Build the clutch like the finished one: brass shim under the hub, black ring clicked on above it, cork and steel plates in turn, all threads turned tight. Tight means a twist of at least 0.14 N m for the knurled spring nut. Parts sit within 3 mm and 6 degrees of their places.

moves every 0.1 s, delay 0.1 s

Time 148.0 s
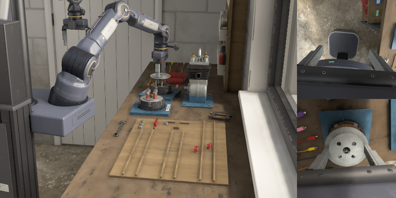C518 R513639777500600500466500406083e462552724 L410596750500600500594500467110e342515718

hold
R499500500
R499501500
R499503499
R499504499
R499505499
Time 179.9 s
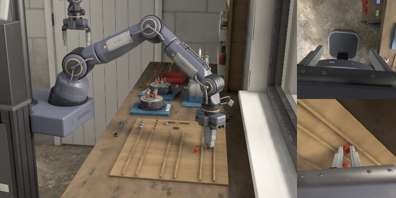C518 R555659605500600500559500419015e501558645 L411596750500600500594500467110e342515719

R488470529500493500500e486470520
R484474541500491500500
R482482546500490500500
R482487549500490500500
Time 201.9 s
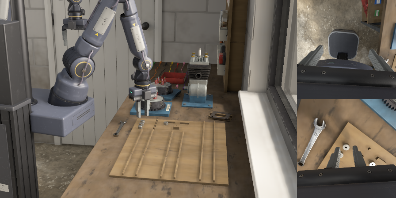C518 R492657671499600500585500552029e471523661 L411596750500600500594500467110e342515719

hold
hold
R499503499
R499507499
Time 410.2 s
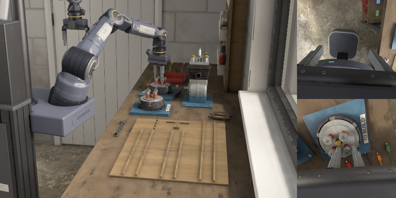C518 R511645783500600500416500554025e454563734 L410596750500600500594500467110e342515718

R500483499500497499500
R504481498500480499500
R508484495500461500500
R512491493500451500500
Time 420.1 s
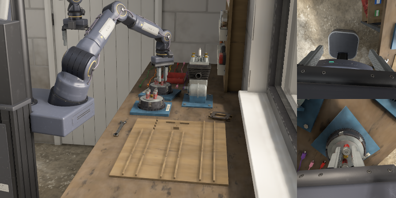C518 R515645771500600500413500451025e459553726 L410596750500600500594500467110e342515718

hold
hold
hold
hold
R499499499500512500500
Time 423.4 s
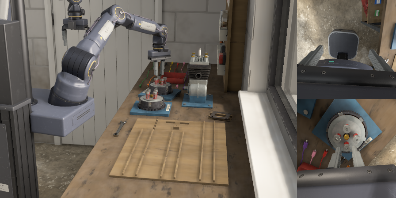C518 R511640783500600500412500453025e457558730 L410596750500600500594500467110e342515718

R499509499
R499508500
hold
R499501499500498500500
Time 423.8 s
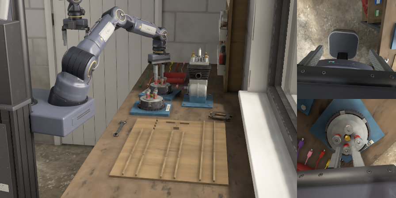C518 R511645783500600500413500450025e458560731 L410596750500600500594500467110e342515718

R499499499500488500500
R499499499500480500500
R499499499501484500500
R499499499
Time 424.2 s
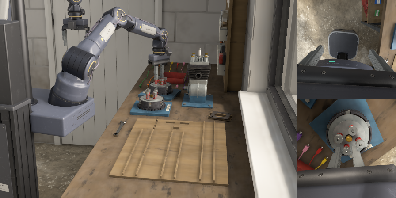C518 R511645783500600500424500435025e458560731 L410596750500600500594500467110e342515718

hold
hold
R499499499500500500475
hold
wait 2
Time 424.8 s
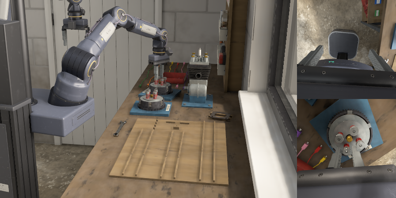C518 R511645783500600500426500433019e459560730 L410596750500600500594500467110e342515718

hold
hold
R499499499500512499500
R499499499500534500500
R499499499500550500500
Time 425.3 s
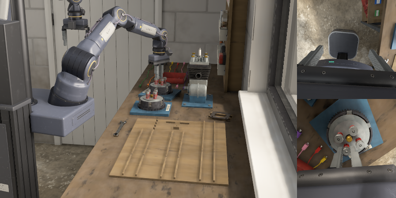C518 R511645783500600500422500437018e458560730 L410596750500600500594500467110e342515718

R499499500500554500500
R499499500500549500500
R499499500500540500500e493508506
R499499499500533500500
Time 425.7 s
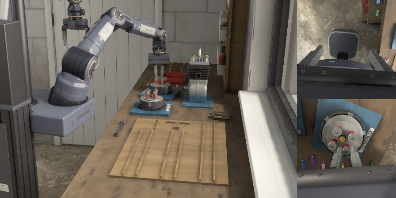C518 R511645783500600500400500505019e456562732 L410596750500600500594500467110e342515718

R499499499500529499500
R499499499500522500500
R499499499500511500500
hold
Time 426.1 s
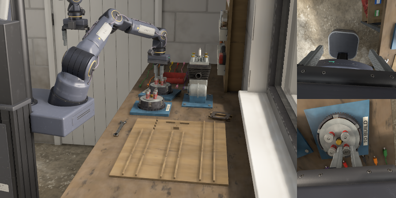C518 R511645783500600500410500544018e454563734 L410596750500600500594500467110e342515718

hold
R499499499500500500510
R499499499500500500507
hold
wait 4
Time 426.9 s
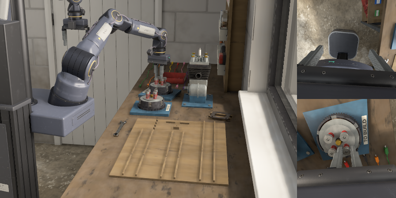C518 R511645783500600500412500547018e454563734 L410596750500600500594500467110e342515718

hold
R499497499
R499490499
R500483499500497500500
R504481497500481500500
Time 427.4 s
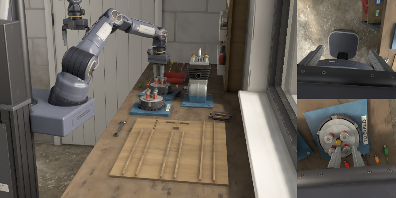C518 R511643783500600500412500547025e454562734 L410596750500600500594500467110e342515718

R509484495500464500500
R512491493500455500500
R514498492500453500500
R512506493500455500500
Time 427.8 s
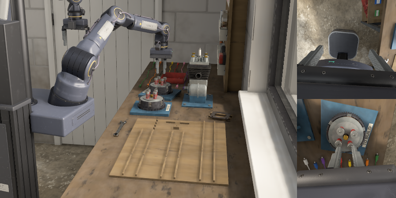C518 R515637781500600500400500505025e458559731 L410596750500600500594500467110e342515718

R510510495500459500500
R505511497500474500500
R501510498
R498509499501498500500
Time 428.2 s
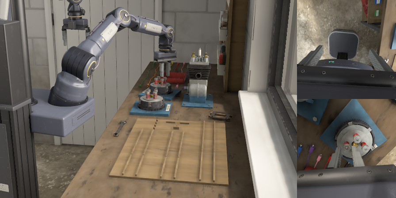C518 R519641779500600499412500452025e463561729 L410596750500600500594500467110e342515718

R499508499
R499504499
R499501499500501499500
hold
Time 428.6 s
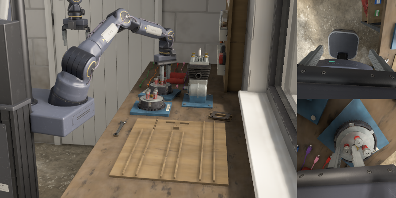C518 R519645779500600500413500450025e463562729 L410596750500600500594500467110e342515718

hold
R499498499500500500475
hold
hold
R499499500
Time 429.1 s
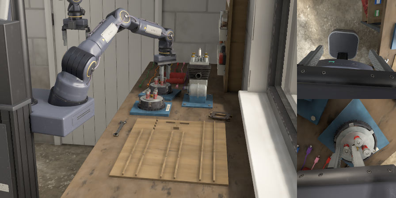C518 R519645779500600500413500451025e463562729 L410596750500600500594500467110e342515718

hold
hold
R499499500500503500500
R499499500500519500500
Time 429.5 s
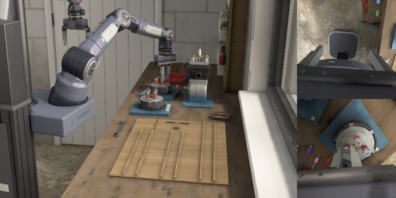C518 R519645779500600500413500451018e463562729 L410596750500600500594500467110e342515718

R499499499500536500500e495506506
R499499499500545500500
R499499499500545499500
R499499499500540499500
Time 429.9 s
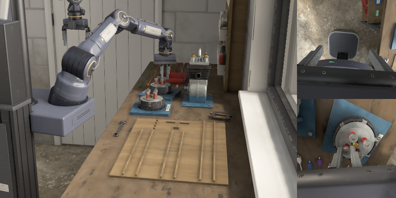C518 R519645779500600500400500500018e461563731 L410596750500600500594500467110e342515718

R499499499500532500500
R499499499500530500500
R499499500501527500500
R499499499501518500500
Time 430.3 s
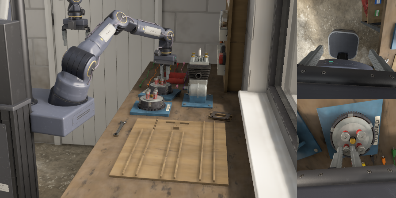C518 R519645779500600500411500546018e460564732 L410596750500600500594500467110e342515718

R499499499500507500500
hold
hold
R499499499500500499510
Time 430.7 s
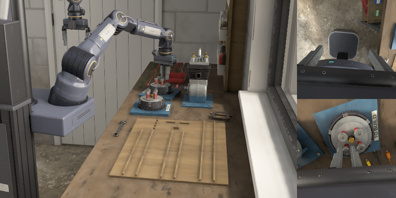C518 R519645779500600500416500555018e459564732 L410596750500600500594500467110e342515718

R499499499500500499507
R499499499500500500500
hold
hold
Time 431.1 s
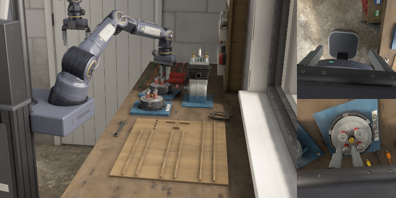C518 R519645779500600500416500555025e459564732 L410596750500600500594500467110e342515718

R499499500
R499498500
R499490499
R498482499500497500500
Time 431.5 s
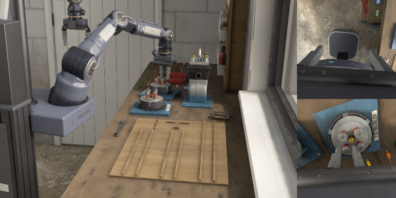C518 R519644779500600500416500555025e459564732 L410596750500600500594500467110e342515718

R492479497500479500500
R485483494500459500500
R480490492500450500500e486479494
R478498492500449500500
